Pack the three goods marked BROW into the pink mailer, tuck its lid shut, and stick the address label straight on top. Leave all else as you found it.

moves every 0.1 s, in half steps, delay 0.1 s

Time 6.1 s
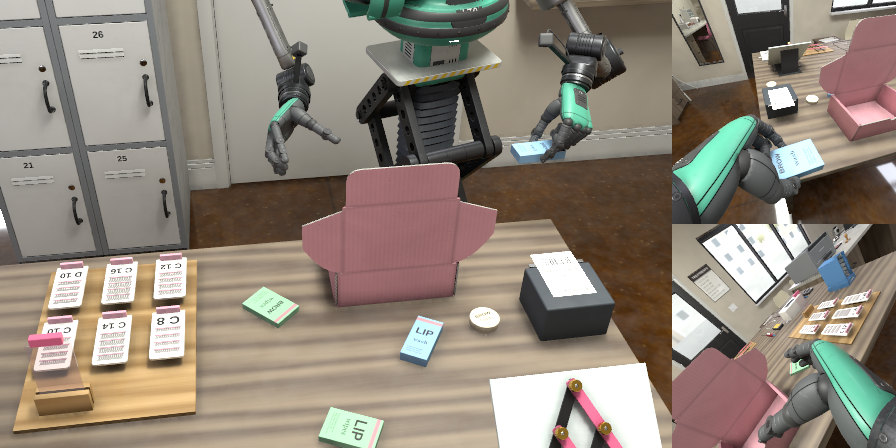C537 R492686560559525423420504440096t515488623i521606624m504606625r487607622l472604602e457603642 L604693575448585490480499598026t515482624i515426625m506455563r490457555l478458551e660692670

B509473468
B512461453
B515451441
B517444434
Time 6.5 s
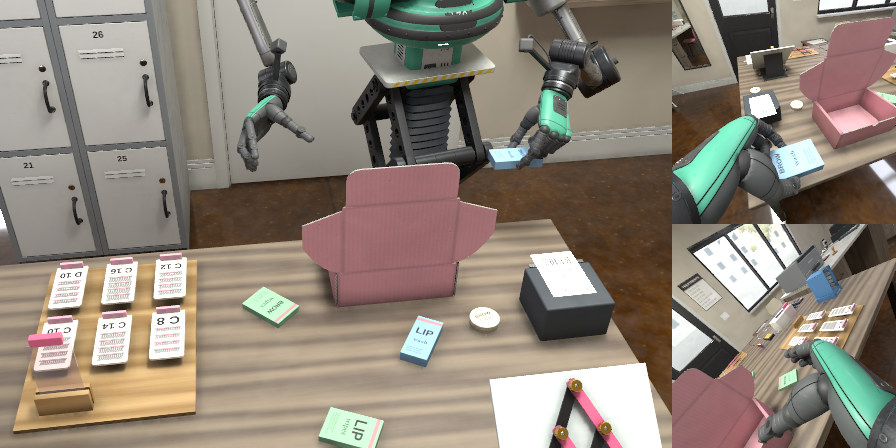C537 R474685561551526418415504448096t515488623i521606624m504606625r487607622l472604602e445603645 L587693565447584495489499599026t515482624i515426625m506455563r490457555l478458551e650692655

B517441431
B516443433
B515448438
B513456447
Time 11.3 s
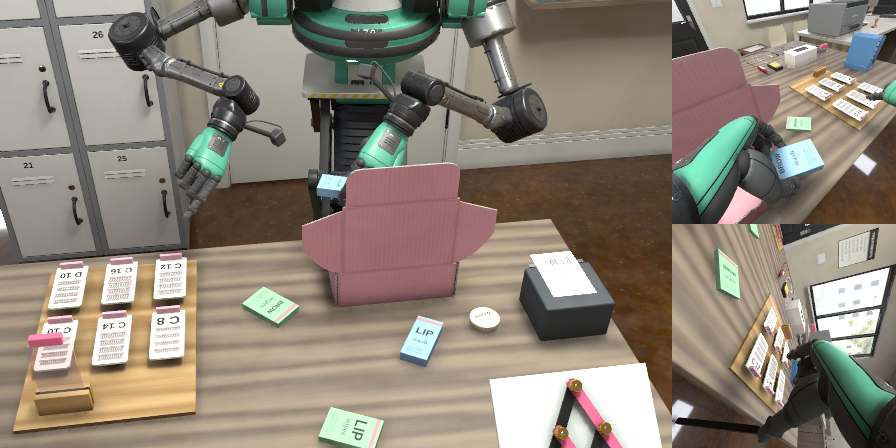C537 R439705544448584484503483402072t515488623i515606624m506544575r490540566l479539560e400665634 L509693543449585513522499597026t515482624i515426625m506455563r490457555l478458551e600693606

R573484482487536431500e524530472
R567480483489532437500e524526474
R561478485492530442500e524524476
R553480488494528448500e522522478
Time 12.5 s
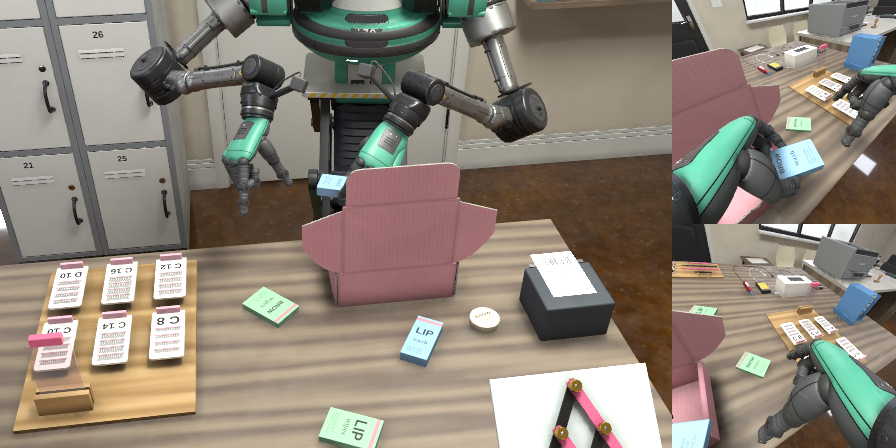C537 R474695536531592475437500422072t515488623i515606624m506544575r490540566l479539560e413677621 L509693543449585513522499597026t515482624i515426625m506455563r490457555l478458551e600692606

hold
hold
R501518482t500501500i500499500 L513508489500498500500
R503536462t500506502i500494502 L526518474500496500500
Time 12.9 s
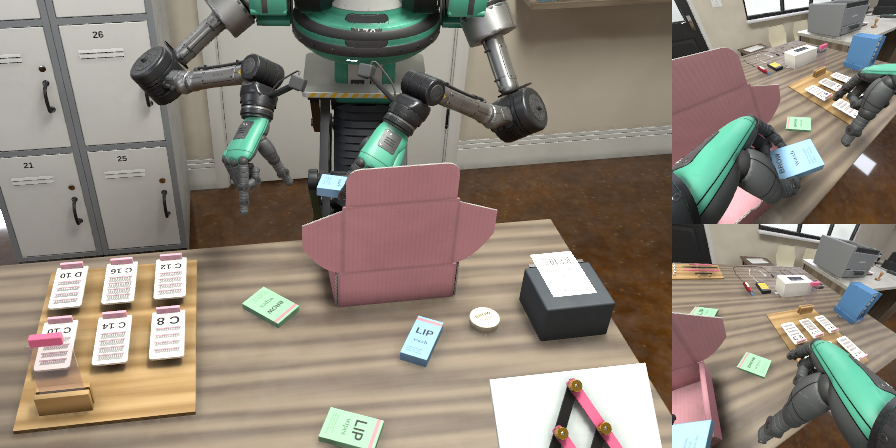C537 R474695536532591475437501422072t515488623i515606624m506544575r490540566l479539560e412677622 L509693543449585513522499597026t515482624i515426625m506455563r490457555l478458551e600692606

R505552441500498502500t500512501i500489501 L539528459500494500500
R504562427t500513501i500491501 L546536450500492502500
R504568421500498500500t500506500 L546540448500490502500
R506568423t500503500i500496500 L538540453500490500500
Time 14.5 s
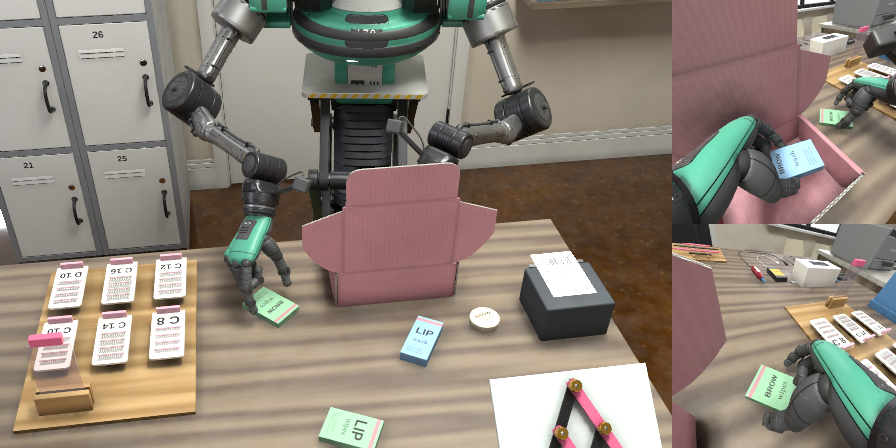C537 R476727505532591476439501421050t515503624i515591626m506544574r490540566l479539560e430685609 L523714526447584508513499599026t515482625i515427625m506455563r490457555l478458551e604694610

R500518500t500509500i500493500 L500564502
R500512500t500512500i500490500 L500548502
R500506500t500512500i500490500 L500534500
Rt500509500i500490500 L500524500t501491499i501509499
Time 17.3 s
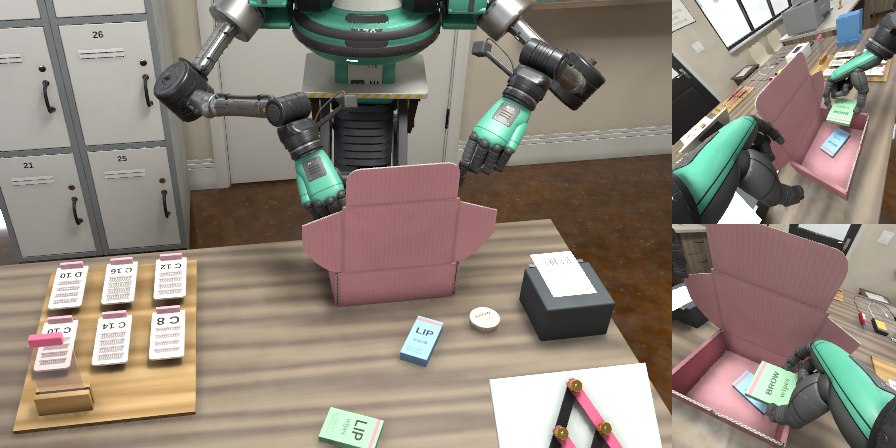C537 R513703527539592509519501402034t515514625i515581626m506545563r490543556l478542551e428678605 L565677530476597506553508584045t515494625i515413626m506456574r490460566l479461559e627675611

R570522493500472500500 L560498425491522485500
R550518492500478498500 L531526413491522485500
R528512494500486498500 L505552413491520485500
R510504497 L488572423489520485500
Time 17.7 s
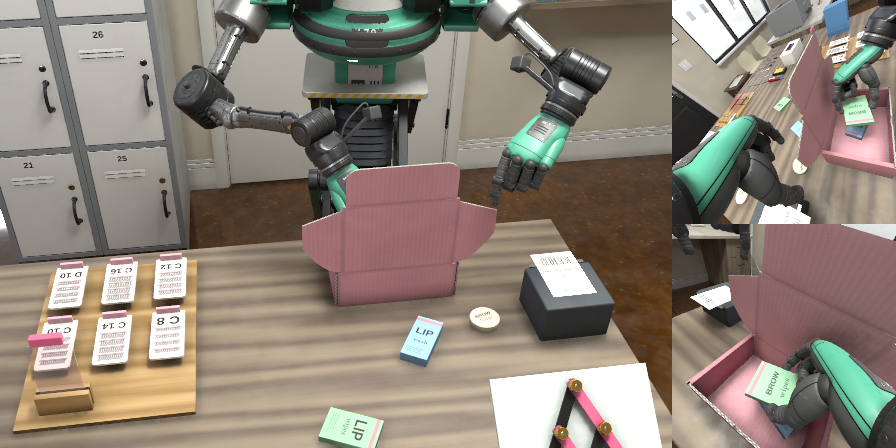C537 R527707526537591517538501408034t515514625i515581626m506545563r490543556l478542551e438679599 L576679513486599503567507574045t515494625i515413626m506456574r490460566l479461559e623669602

R502500502 L479588435489520485500
L478596450489520485500
L479598462489520485500
L482594473489518487500
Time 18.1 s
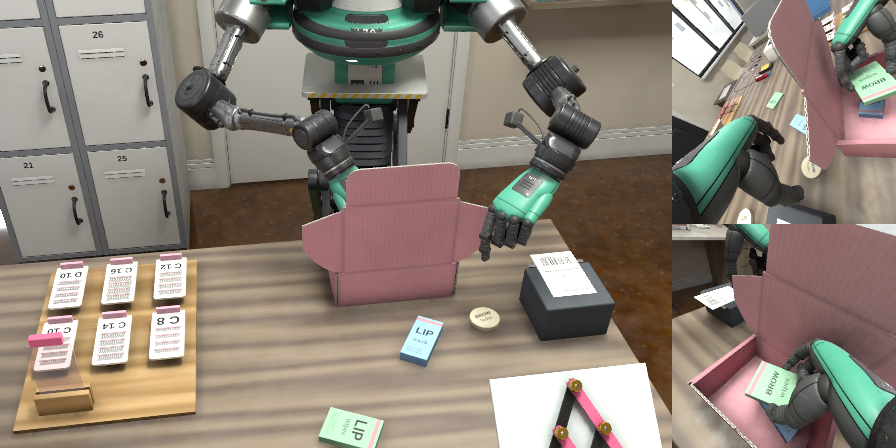C537 R527708526537591517539501408034t515514625i515581626m506545563r490543556l478542551e440679598 L573698500497600497578504562045t515494625i515413626m506456574r490460566l479461559e612669594

L485580485491514489500
L491562493493510492500
L496550496496510494500
L496546498496508494500
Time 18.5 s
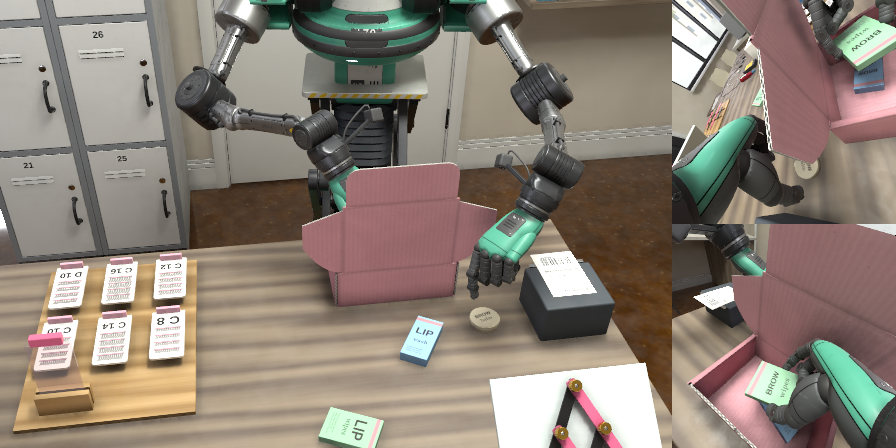C537 R527708526537591517539501408034t515514625i515581626m506545563r490543556l478542551e440679598 L571714497503600492584502554045t515494625i515413626m506456574r490460566l479461559e606673592

L496542498496508494500
L496540498496508494500
L498528500496506496500
L500514500498502498500
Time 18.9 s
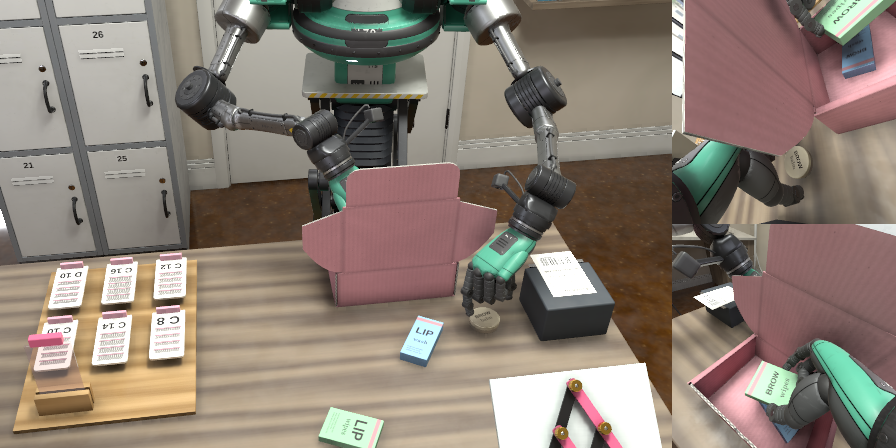C537 R527708526537591517539501408034t515514625i515581626m506545563r490543556l478542551e439679598 L570723496506599489587500548045t515494625i515413626m506456574r490460566l479461559e603675592

hold
hold
R500518502e496500502 L500508496
R500538502 L497520492
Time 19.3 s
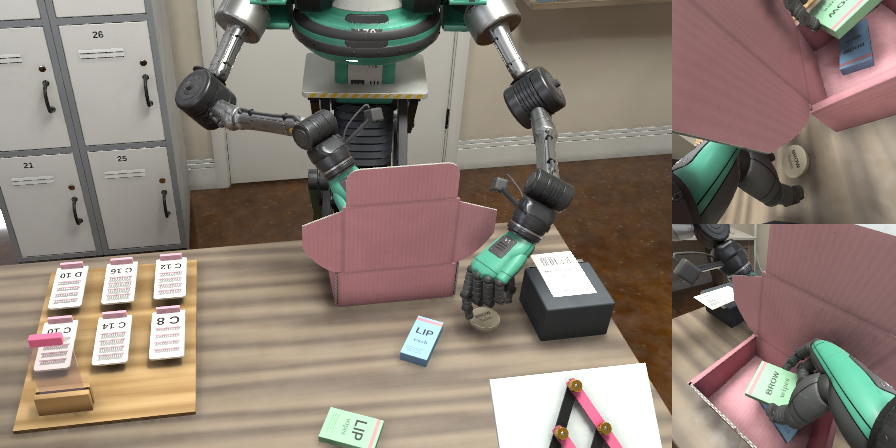C537 R527708526537591517539501408034t515514625i515581626m506545563r490543556l478542551e439679598 L570724496507599488588500548045t515494625i515413626m506456574r490460566l479461559e603675592

R498554502 L498528494
R500556502 L500528498t500499500i500501500
R500548500t499512499i502488499 L500522500t500494500i500507500
R500534500 L500514500t500490500i500511500
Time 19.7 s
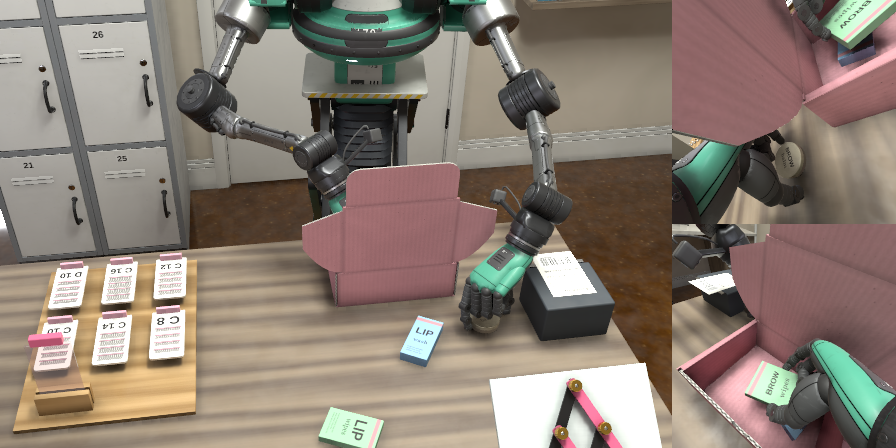C537 R527719526537591517539501408034t515514625i515581626m506545563r490543556l478542551e440682600 L570730495507599488588500548044t515493625i515413626m506456574r490460566l479461559e600675591

R500526502 L500508502t500490500i500511500
R500520500t501509499i501491499 Lt500491500i500511500
R500512498t501503500i500497500 Lt501491500i501506500
R500506498t501499500i500501500 Lt502502500i501502500
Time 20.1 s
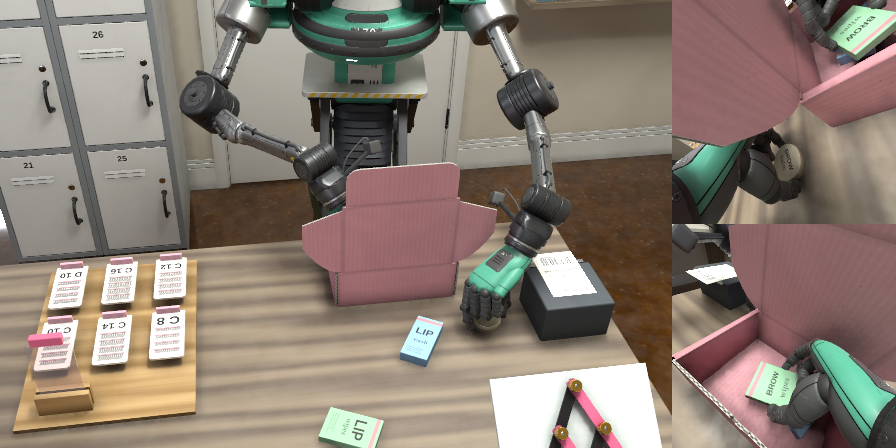C537 R527725526537591517539501408035t513514625i516581626m506545563r490543556l478542551e441684602 L569730495506599488588500548032t514486625i514422626m506456574r490460566l479461559e600676591

Rt500499500i499501500 Lt501497499i501507499m500500499r500500499l500500499
Rt500498500i500502500 Lt501493499i501511498m500500497r500500497l500500497
Rt500498500i500502500 L502508502t501490499i501513498l501500497
Rt500494500i500505500m500500502r500499501l500499501 Lm500500497r500500497
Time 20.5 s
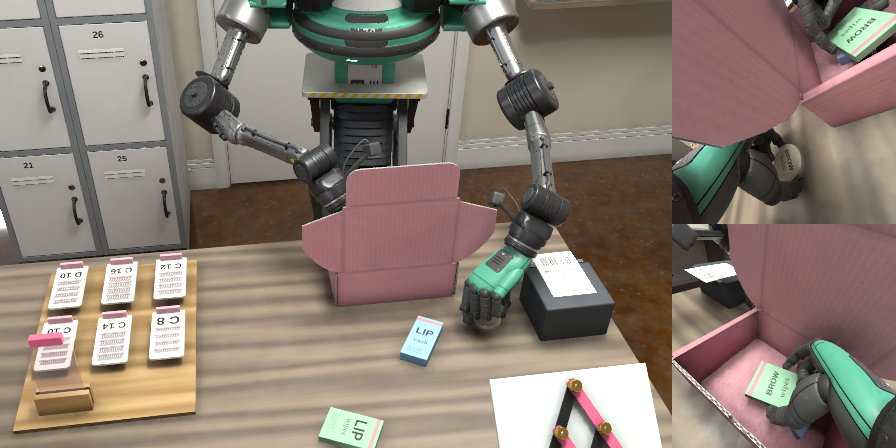C537 R527725526537591517539501408038t514511625i515584626m506545563r490543556l478542551e441684602 L569730495506599488588500548031t514486624i515424625m506456572r490460564l478461557e600676591

Rt501494500m500499505r500499502l500500503 Lt502488498i502513498m500500497r500500497l501499498
Rt501496500i500502500m500500506r500498506l500499504 Lm500500497l501499498
R500498498m500500506r500499504l501498506 L502504502m500500497r500500497l500500498
R500476500m500500506r500498506 L504482502502498500500t501488499m500500497l500500498
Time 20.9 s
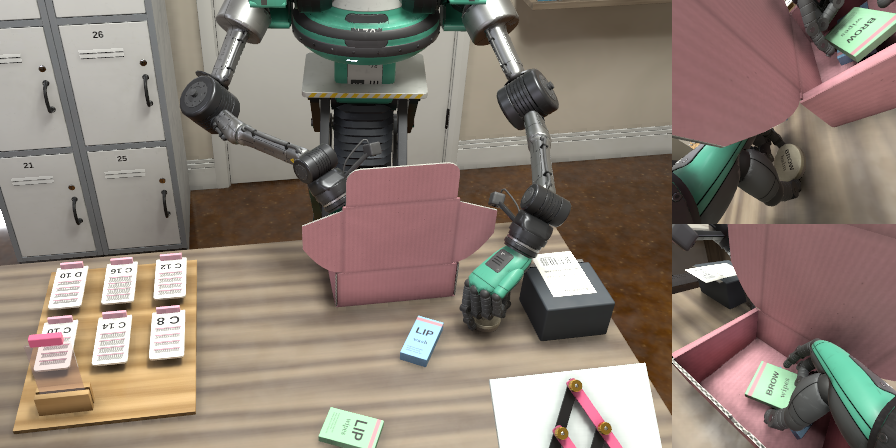C537 R527725526537591517539501408045t515506625i515588626m506544568r490541560l478541554e441684602 L569730495506599488588500548031t515486624i515425625m506456568r490460561l479460555e599676591

R500450500t500496500i500504500m500499505r500499505l500499502 L504454502502494498500m500500497r500499497l500500498
R494426504496500504500t500495500i500506500l500500502 L506420500500488500500e535484505
R485414513493500509500 L508402501500482500500m500500497r500499498l500499498
R474406522491498511500r500500501 L514394503500478500500
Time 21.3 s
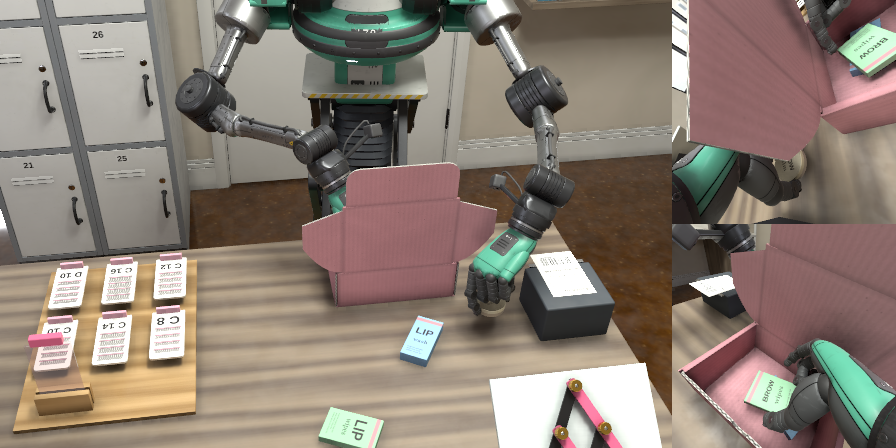C537 R526713527535592515539500408051t515502625i515592626m506543574r490540565l478540558e439682600 L571719495507599489584500554031t515486624i515425625m506456565r490459558l479460553e604674592

R464404529489498511500l501499501e458462497 L519394507500478500500
R460404533489498513500e458458499 L523396512500480500500t500487499m500499499r499499499l500499499
R462404533489498513500e466458497 L523396518500480500500
R466402525489498513500 L523402532502478500500
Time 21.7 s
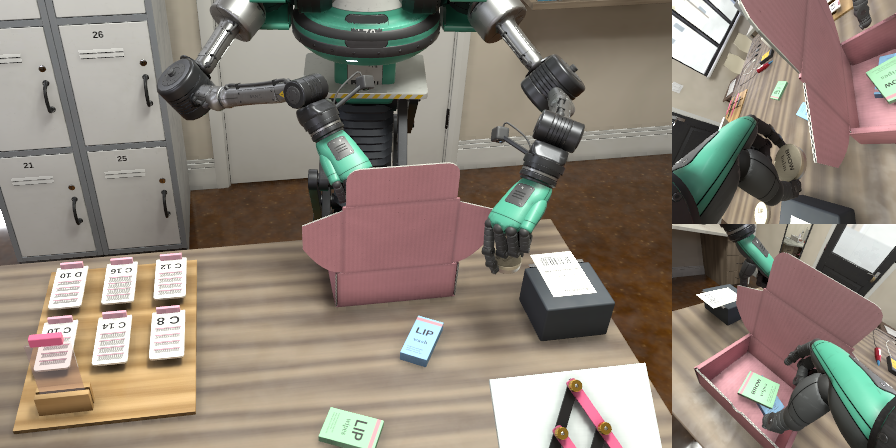C537 R518693532527596507540495408053t515501625i515594626m506543574r490540566l479539560e431674600 L575696497510599490575500567031t515486624i515425625m506456563r490458557l478459551e611669593

R467400515489498513500 L518410547502478500500t501488498r500498499
R472398500489498513500 L505426566500478500500
R477398484489498513500 L488448583500480502500
R481404465489496511500 L467474589502480502500
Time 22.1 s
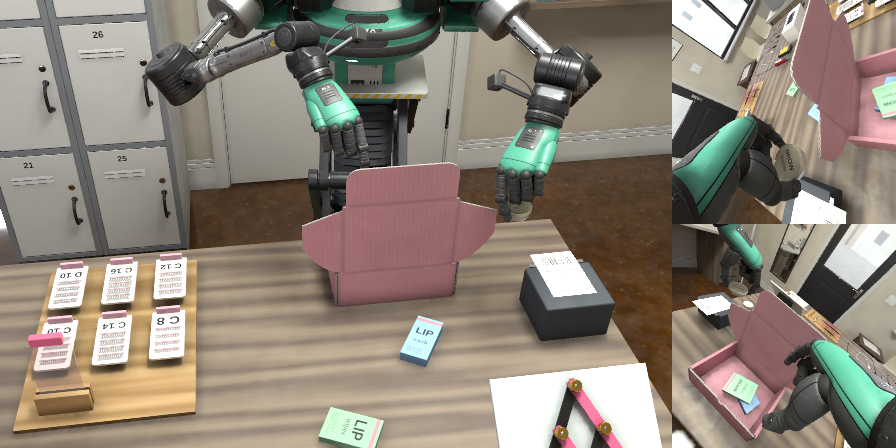C537 R511671534518598498542491410053t515501625i515594626m506543574r490540566l479539560e427665597 L577678508511599491562500578031t514486624i515425625m506455562r490457556l478458551e620665597

R484412447489498511500 L447498586502480500500
R488428429489498513500 L432520576502478500500
R493444414489498513500 L421534564502478500500
R497468414489498511500 L414544551502480500500
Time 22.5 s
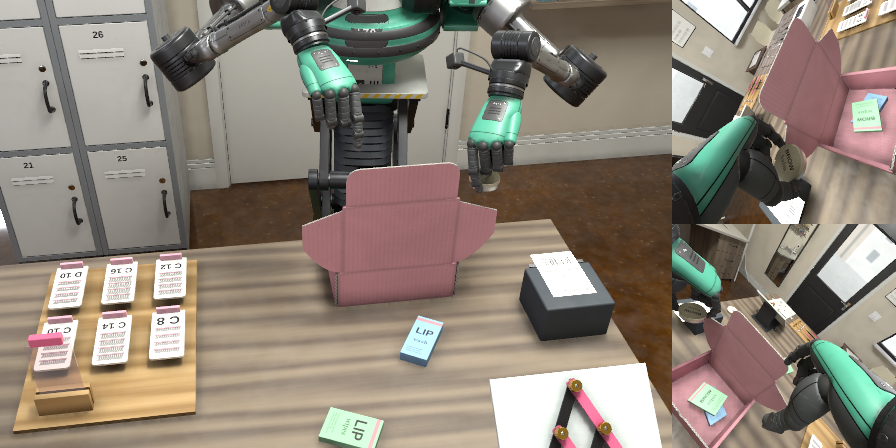C537 R508653521509599491545488411053t515501625i515594626m506543574r490540566l479539560e432654590 L566679526512599493549500587031t515486624i515425625m506455562r490457556l478458551e625669604

R498490422489500509500 L413548537502480500500
R498510444490500507500 L409552521502480502500
R500524468492500505500 L408554509502478502500
R499520486 L409556495502478500500
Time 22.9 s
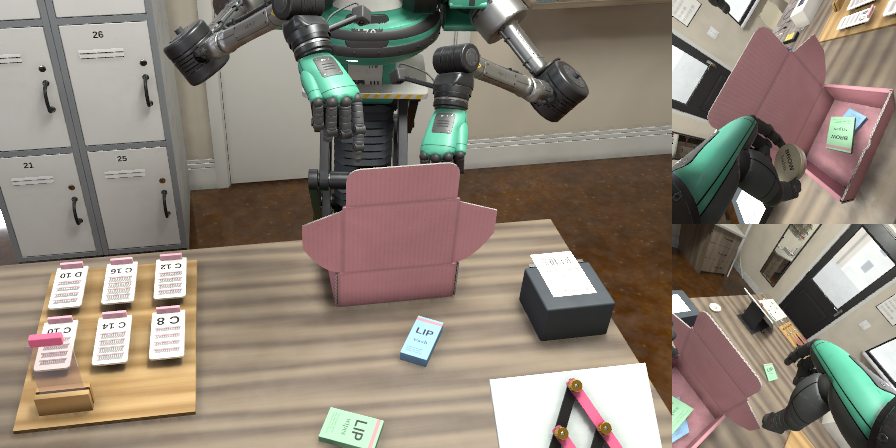C537 R507652506503599485546485413053t515501625i515594626m506543574r490540566l479539560e440648585 L547690533512599496535499594031t515486624i515425625m506455562r490457556l478458551e616676601

R500508496 L412556483500480500500
L419554470498480500500
L431550463498482500500
L449540466500486500500
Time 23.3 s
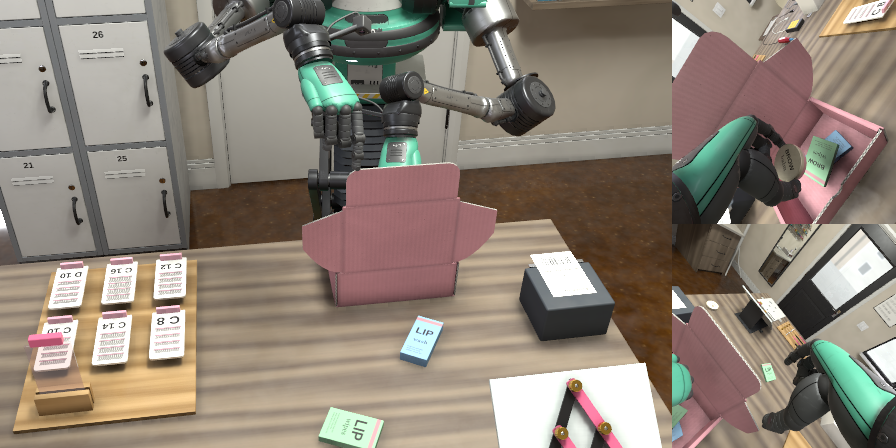C537 R507654505502599483546484413053t515501625i515594626m506543574r490540566l479539560e440649586 L528702529513599499519499598031t515486624i515425625m506455562r490457556l478458551e599681595

L470528472500490500500
L487514485
L498504494498498500500
hold
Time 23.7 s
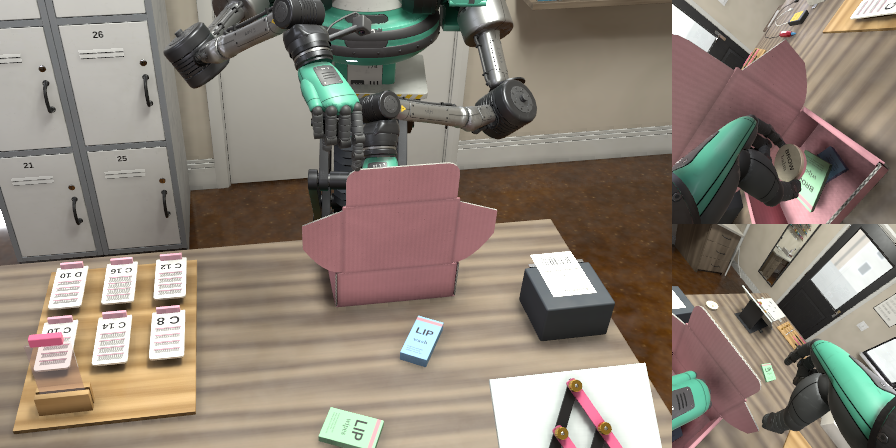C537 R507654505502599483546484413053t515501625i515594626m506543574r490540566l479539560e440649586 L522707524513599500513499599031t515486624i515425625m506455562r490457556l478458551e589681592

hold
L500524502e506504506
L500550504e507512511
L500558504500498500500e505518514
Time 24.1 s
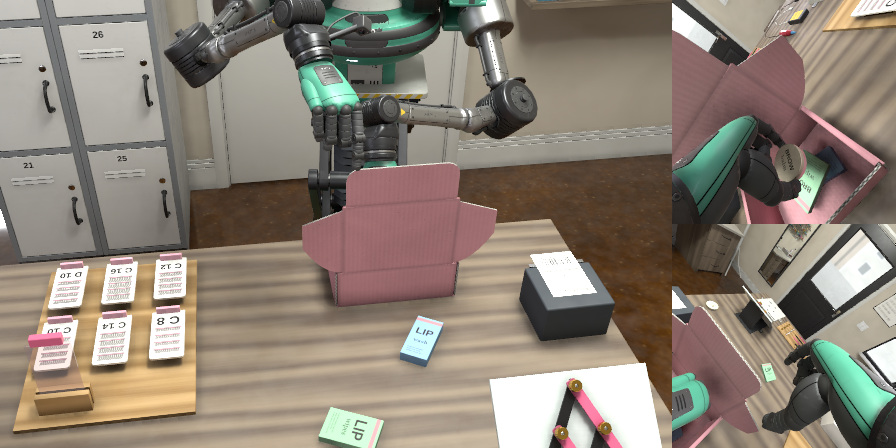C537 R507654505502599483546484413053t515501625i515594626m506543574r490540566l479539560e440649586 L523711524514599499513499599031t515486624i515425625m506455562r490457556l478458551e590682593

Re496494500 L500550502
L500540500
L500526500t501491500i501509499
L500516502t500497500i500503500
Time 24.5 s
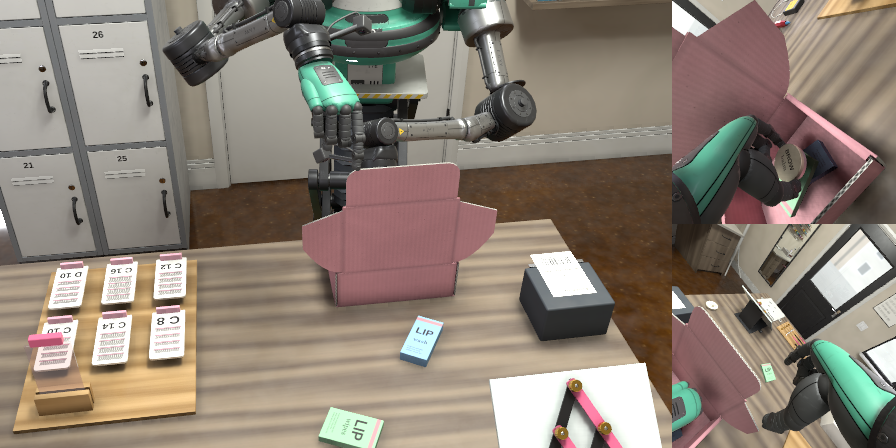C537 R507654505502599483546484413053t515501625i515594626m506543574r490540566l479539560e440649586 L523721524513599499512499599031t515486624i515425625m506455562r490457556l478458551e590685595

L500506500t500501500i500499500
Li500499500
Lt500502500i500498500
Lt500502500i500498500
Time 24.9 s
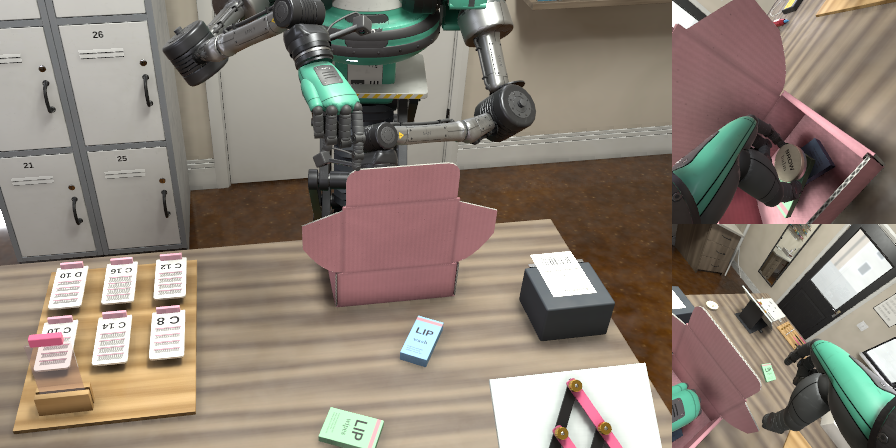C537 R507654505502599483546484413053t515501625i515594626m506543574r490540566l479539560e440649586 L522722524513599499512499599034t514488624i515423625m506455562r490457556l478458551e590686596

Lt500505500i500493500m500500502r500501501l500501501
Li500491500m500501506r500501502
Lt501502500i500494500m500502507r500502506l500501504
Li500498500m500501507r500501504l501501504
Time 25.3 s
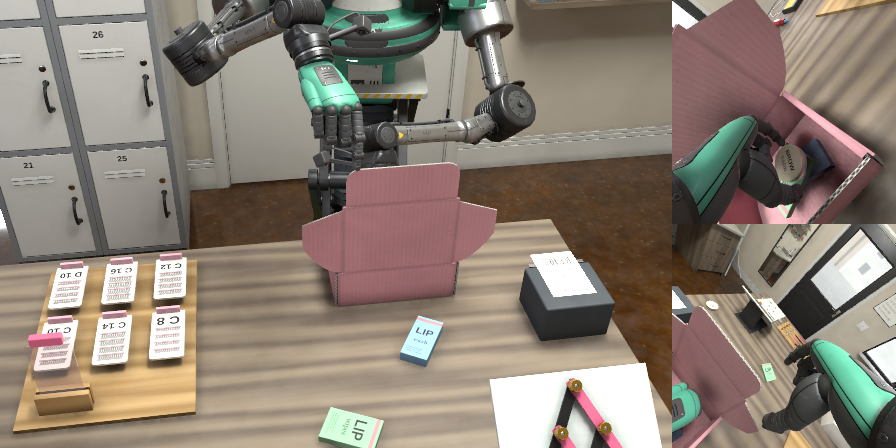C537 R507654505502599483546484413053t515501625i515594626m506543574r490540566l479539560e440649586 L522722524513599499512499599042t514492624i515415626m506456566r490458557l478459552e590686596

R512498499 L500488502t500499500m500500506r500502506l501501506
R534498495 L500466502t500499500r500501505
R553498490500498502500 L510454503500498506500t500494500i500505500m500500503l500501504
R565498487 L527458506499496514500m500500501r500500502
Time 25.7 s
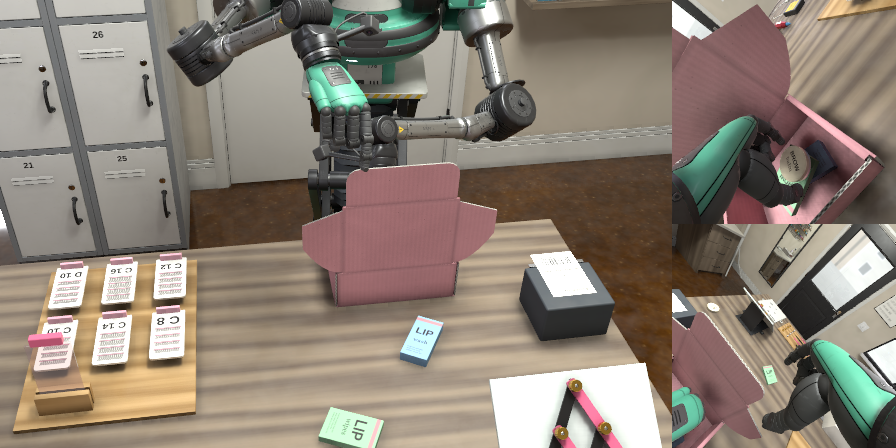C537 R512654504502599483546484413053t515501625i515594626m506543574r490540566l479539560e442648585 L522717525513599499512499599041t515491624i515415626m506457573r490460565l479461558e590685595

R563500487 L543468511500492522500
R551500490 L553470512500490530500t500497500i500503500
R532500494 L555472514499490534500t500493500i500507500m500500498r500500498l501499498
R512500499 L555472512499490534500t500501500i500501500m500499500r500500501l501500500
